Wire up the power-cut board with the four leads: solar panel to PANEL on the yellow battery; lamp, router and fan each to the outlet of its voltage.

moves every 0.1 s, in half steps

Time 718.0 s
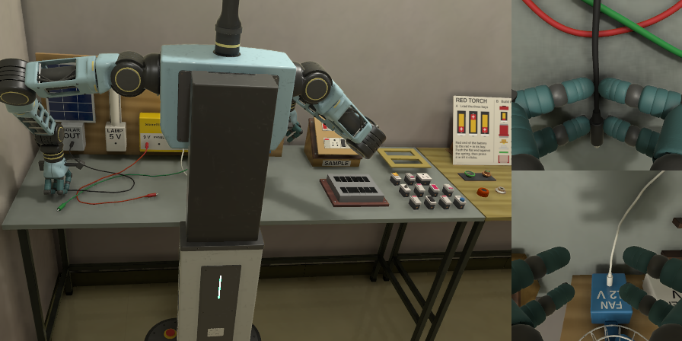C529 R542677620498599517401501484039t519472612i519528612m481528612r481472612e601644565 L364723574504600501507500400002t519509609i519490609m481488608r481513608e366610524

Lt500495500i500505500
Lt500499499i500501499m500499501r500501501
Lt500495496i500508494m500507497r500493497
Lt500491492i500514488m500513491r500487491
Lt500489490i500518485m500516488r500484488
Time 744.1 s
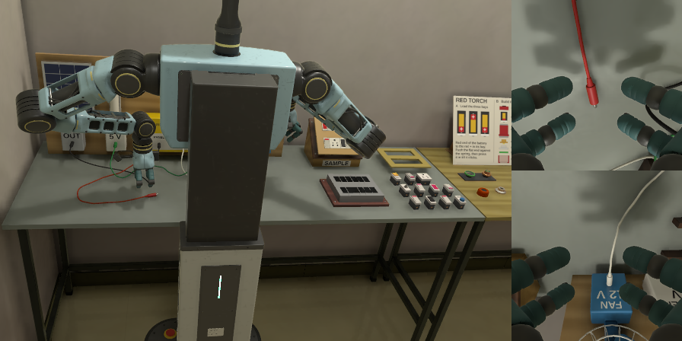C529 R542677620498599517401501484039t519472612i519528612m481528612r481472612e601644565 L431709577500600505469495595036t519526611i519474611m481474611r481526611e373632531

L499516496498494502500t500499499i500502499m500502499r500498499
L499532492495482503500t500495497i500508496m500509496r500491496
L502546488491472506500t500494499i500504499m500504499r500497499
L504560489491470506500t500495500i500505500m500505500r500495500
L504566489491476506500t500496501i500504501m500504501r500496501
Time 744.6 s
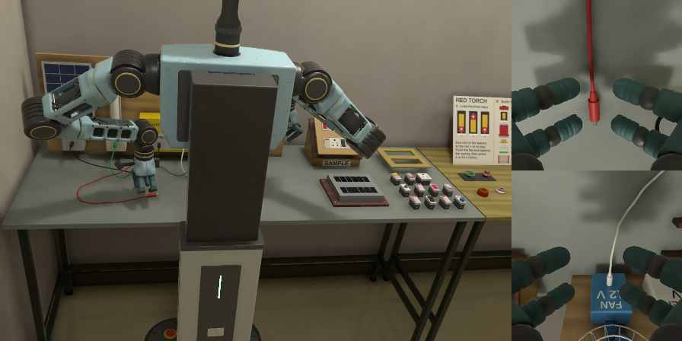C529 R542677620498599517401501484039t519472612i519528612m481528612r481472612e601644565 L431717576496600500456499590022t519519609i519480609m481480609r481520609e376636532

L501558492t500495500i500504500m500504500r500495500
L501542494t500495500i500505500m500505500r500495500
L501524496t500495500i500505500m500505500r500495500
Lt500495500i500505500m500505500r500495500
Lt500495500i500505500m500504501r500496501
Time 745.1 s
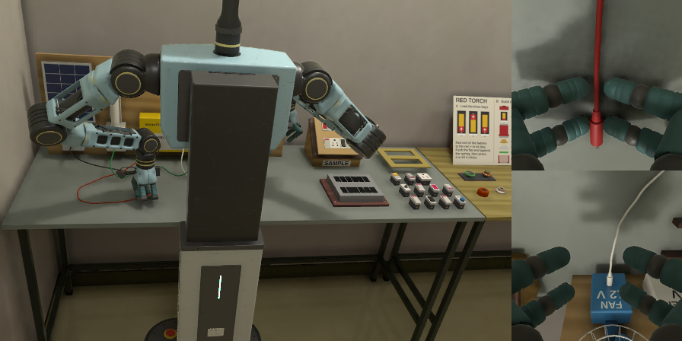C529 R543677620498599517401501484039t519472612i519528612m481528612r481472612e601644565 L432723575495600498453499588009t519512609i519487609m481487608r481513608e379640532

Lt500495500i500505500m500504501r500498501
Lt500495500i500505500m500499501r500502501
Lt500495500i500505500m500498501r500502501
Lt500495500i500505500
Lt500495500i500505500
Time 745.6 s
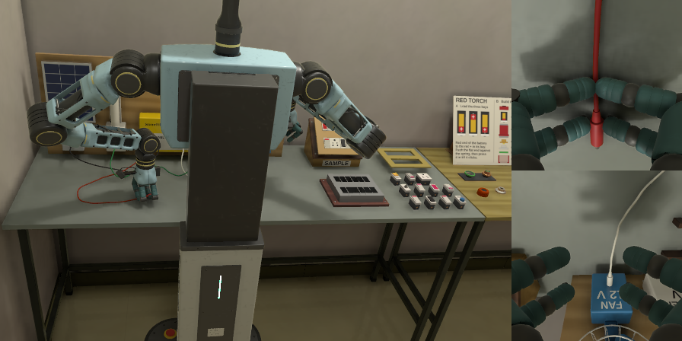C529 R543677620498599517401501484039t519472612i519528612m481528612r481472612e601644565 L432723575495600498453499588000t519506610i519492610m481487608r481513608e379640532

Lt500497500i500503500
Lt500495496i500508494m500506497r500494497
Lt500491492i500514489m500513492r500487492
Lt500489489i500518483m500517487r500483487
Li500517485m500515489
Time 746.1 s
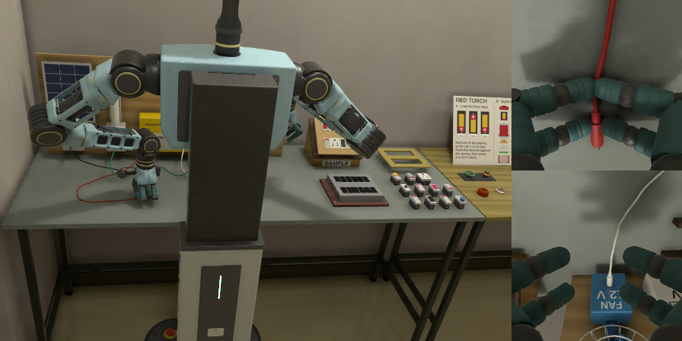C529 R542677620498599517401501484039t519472612i519528612m481528612r481472612e601644565 L432723575495600498453500588000t519505609i519493609m481489607r481510607e379641532

Lr500486489
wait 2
L498492498
L498478498
L504454503502498500500
L512430510
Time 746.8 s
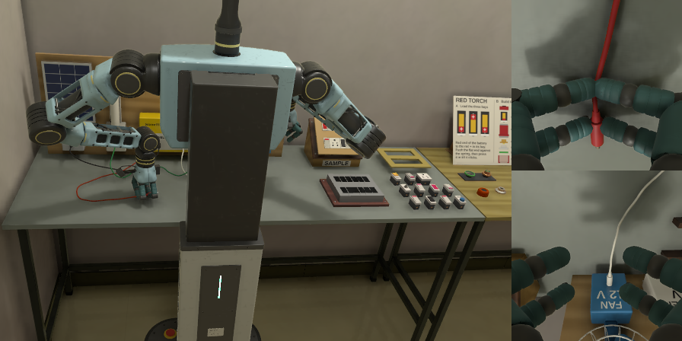C529 R542677620498599516401501484039t519472612i519528612m481528612r481472612e601644565 L432721575495600498453499588000t519505608i519493609m481490607r481511607e378640532

L530414524507490495500
L550408540510482492500
L568412553515470486500
L577418559517462485500
L582426562521454484500
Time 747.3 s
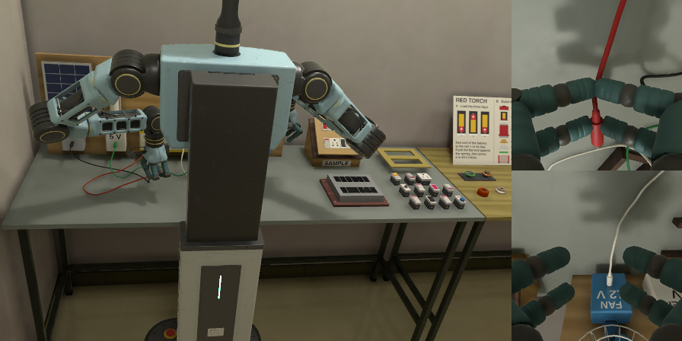C529 R542677620498599517401501484039t519472612i519528612m481528612r481472612e601644565 L441704583501600505441496580000t519505608i519493609m481490607r481511607e379641536

L584432562526448482500
L586442565528446479500
L587452567531446475500
L589464569532448469500
L591476571531450465500
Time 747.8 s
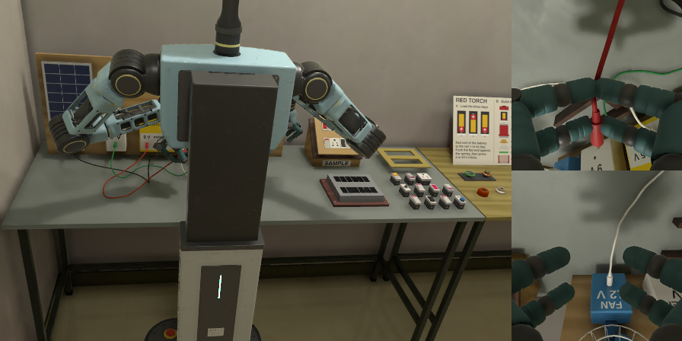C529 R542677620498599517401501484039t519472612i519528612m481528612r481472612e601644565 L458693597510596525416495553000t519505608i519493609m481490607r481511607e390651542

L593490572519450465500e581554515
L594502574502450466500
L595516572484450467500
L595526570470454466500
L591536568460458464500
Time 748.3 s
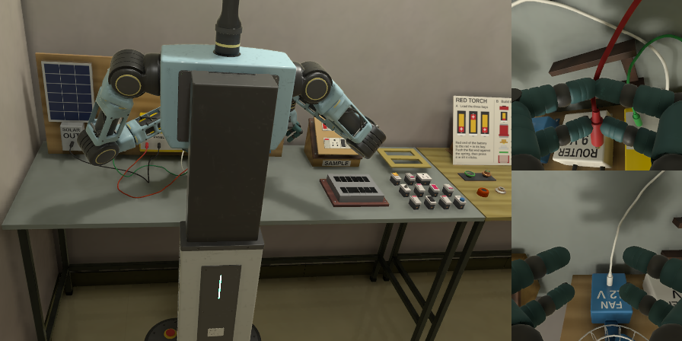C529 R543677620498599517401501484039t519472612i519528612m481528612r481472612e601644565 L477694612521593530403515521000t519505608i519493609m481490607r481511607e408661548

L590540565452462463500
L587544567450470464500
L583546570453476467500
L568542575466486475500
L547534574479492484500
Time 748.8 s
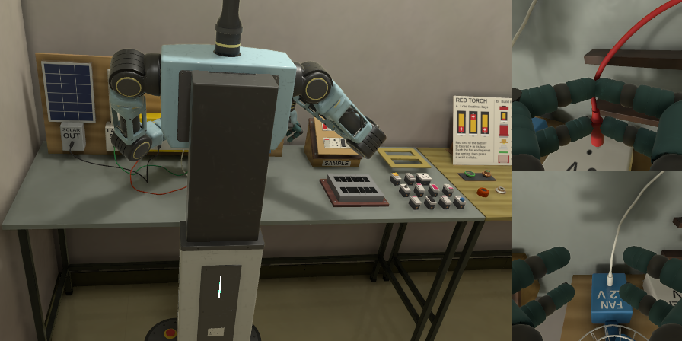C529 R543677620498599517401501484039t519472612i519528612m481528612r481472612e601644565 L494702626537593506408537493000t519505608i519493609m481490607r481511607e428661561

L525522562489496492500
L508512546
L499506526
hold
L497500504
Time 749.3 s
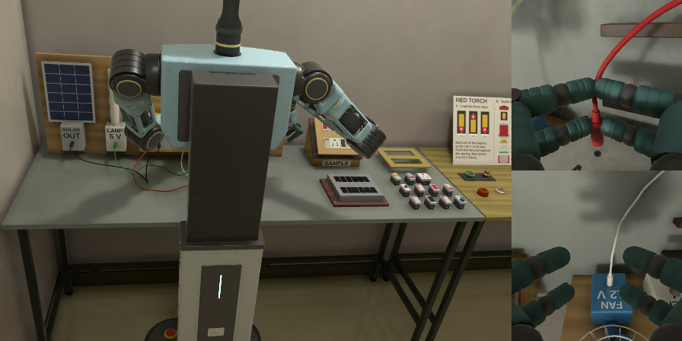C529 R543677620498599517401501484039t519472612i519528612m481528612r481472612e601644565 L498705635540592502409540489000t519505608i519493609m481490607r481511607e434657569

hold
L498500500
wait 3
L498498502
L499498504
L499498508
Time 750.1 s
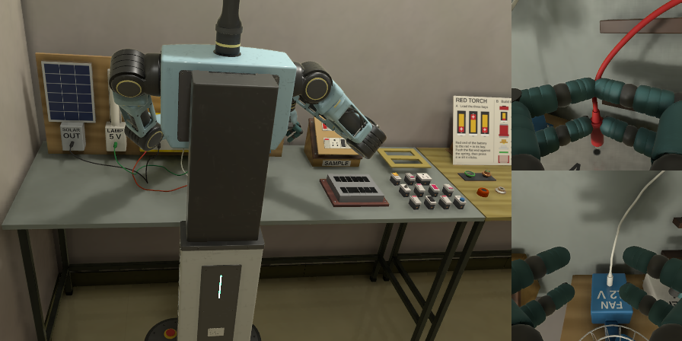C529 R543677620498599517401501484039t519472612i519528612m481528612r481472612e601644565 L497706636540592503409540490000t519504608i519493609m481490607r481511607e434657569

L499498508
L499498508
L497500508
L499500508
hold
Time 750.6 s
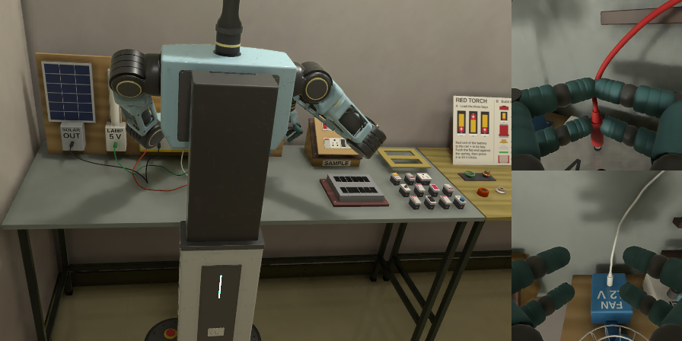C529 R543677620498599517401501484039t519472612i519528612m481528612r481472612e601644565 L497706638540592502409540490000t519504608i519493609m481490607r481511607e435656571

L497500506
L497500506
L497500506
L497498506
hold
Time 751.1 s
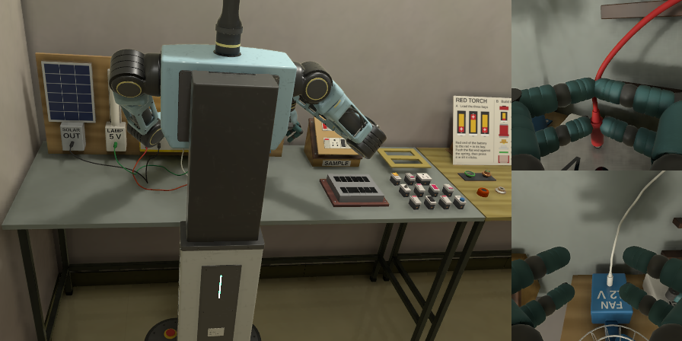C529 R543677620498599517401501484039t519472612i519528612m481528612r481472612e601644565 L497706639540592503409540490000t519504608i519493609m481490607r481511607e436655572

hold
hold
hold
L497500504
L497500506
L496498509
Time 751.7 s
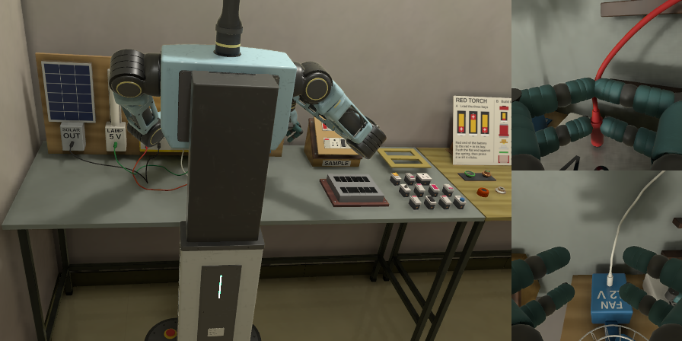C529 R543677620498599517401501484039t519472612i519528612m481528612r481472612e601644565 L497706639540592503409540490000t519504608i519493609m481490607r481511607e436655572

L496498513
L495498515
L495498515
L496498511
L496498511
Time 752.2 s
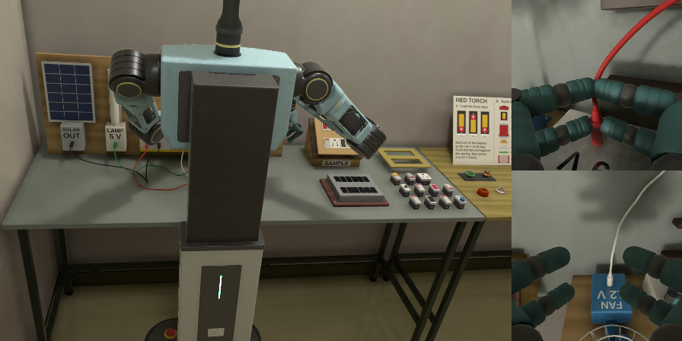C529 R543677619498599517401501484039t519472612i519528612m481528612r481472612e601644565 L497706640540592503409540490000t519504608i519493609m481490607r481511607e436654573

hold
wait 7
L497498504
L499498496t500490492
Lt500495495i500511491m500510493r500490493
Lt500505499i500499497m500500499r500500499
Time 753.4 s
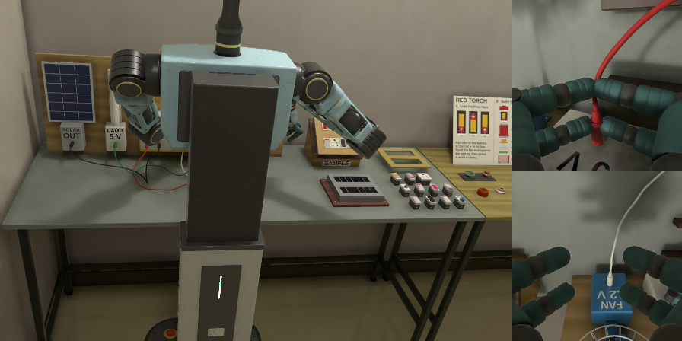C529 R543677620498599517401501484039t519472612i519528612m481528612r481472612e601644565 L497706640540592503409540490000t519504608i519493609m481490607r481511607e436654573

Lt500512501i500490500m500493502r500506502
Lt500513502i500488501m500492502r500508502
Lt500511502i500488502m500492502r500507502
Lt500505500i500494501m500496501
L496490491t500501500i500498500m500499500r500501500
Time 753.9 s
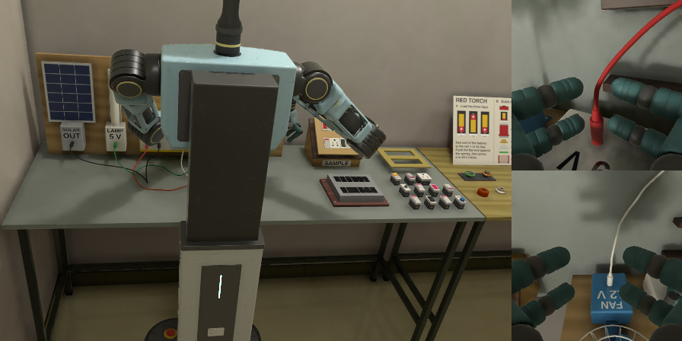C529 R543677620498599516401501484039t519472612i519528612m481528612r481472612e601644565 L497706640540592503409540490020t519518609i519482609m481482609r481518609e436654573

L489480484
L474466467506500503500i500501500
L458458450511496508500
L442460426527490519500e433542421
L431464408540484528500t500506500i500494500m500494500r500506500e421544398
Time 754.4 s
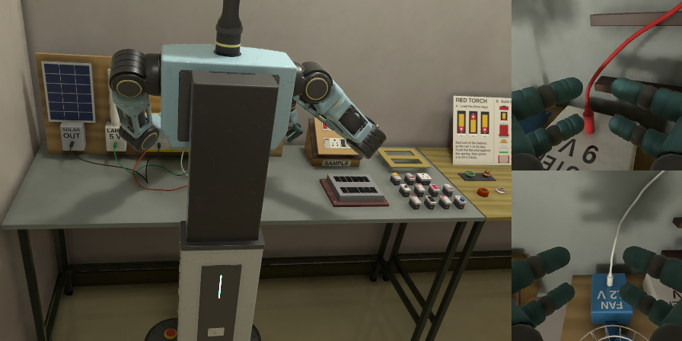C529 R543677620498599516401501484039t519472612i519528612m481528612r481472612e601644565 L492700634536593509408537490020t519518609i519482609m481482609r481518609e429659566

L422466392542478528500t500516508i500483509m500483509r500517509e415538385
L416464381534476525500t500523518i500476520m500476520r500524520e414526383
L413462374517478517500t500520519
L411460374497480514500
L414462379474482518500t500504504
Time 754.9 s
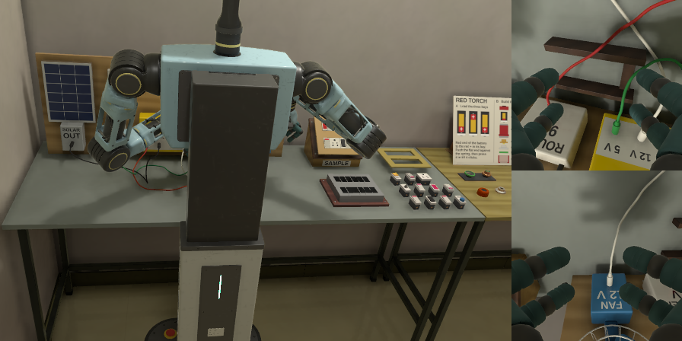C529 R543677620498599517401501484039t519472612i519528612m481528612r481472612e601644565 L477694615520593531405526484065t519542627i519460627m481460627r481540627e413664544

L419464386457484523500
L427466397457488523500
L437470409464492520500
L450476428475494514500
L463484446486496510500e478492488
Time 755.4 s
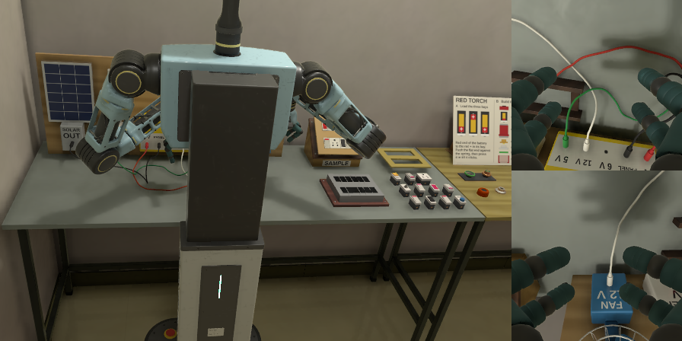C529 R543677620498599516401501484039t519472612i519528612m481528612r481472612e601644565 L462687594506599511405509471070t519543629i519457629m481457629r481543629e408663539

L478490467
hold
L495498493498500502500
hold
L498500498
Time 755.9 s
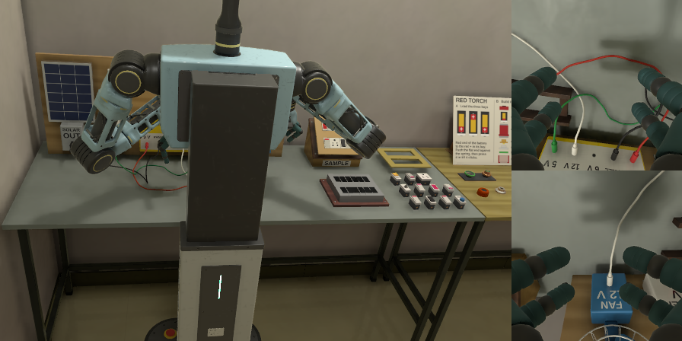C529 R543677620498599517401501484039t519472612i519528612m481528612r481472612e601644565 L458686589503600507405505470070t519543629i519457629m481457629r481543629e405662538

hold
hold
hold
hold
hold
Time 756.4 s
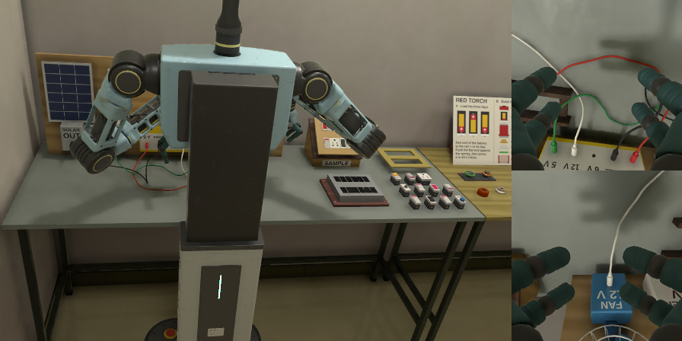C529 R542677620498599517401501484039t519472612i519528612m481528612r481472612e601644565 L458686589503600507405505470070t519543629i519457629m481457629r481543629e405662538

hold
hold
hold
hold
hold
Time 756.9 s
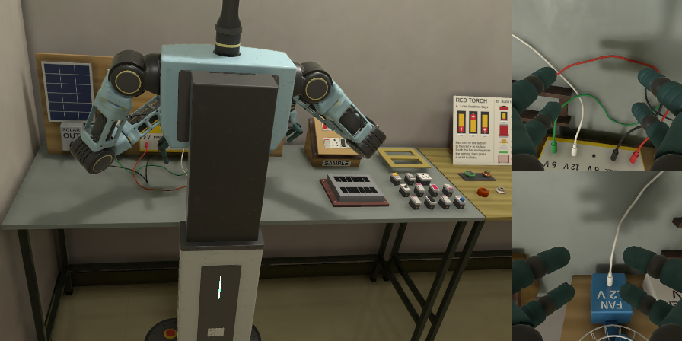C529 R543677620498599517401501484039t519472612i519528612m481528612r481472612e601644565 L458686589503600507405505470070t519543629i519457629m481457629r481543629e405662538

done
